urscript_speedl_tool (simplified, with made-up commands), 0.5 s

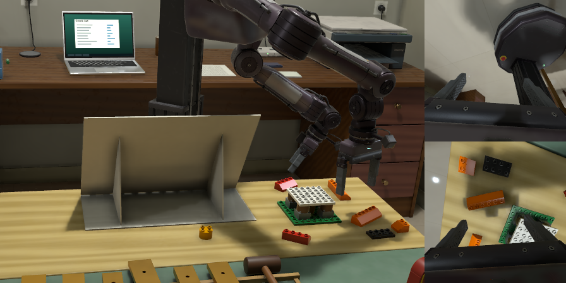R 408 643 1499, 2 100 -3, -80 0 -60, 109. L 335 829 2084, -50 87 -1, -17 -10 -98, 110. Base. Camera 1472, 2 34 94, 100 -6 0

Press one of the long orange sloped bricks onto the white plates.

right: speedl(in_tool([0.053, -0.037, 0.042, 0.00, -0.08, -0.21]), a=5)
right: rq_move(3)
left: speedl(in_tool([0.000, 0.000, 0.000, 0.00, 0.00, 0.00]), a=5)
left: rq_move(0)
set_base([0.000, 0.000, 0.000])
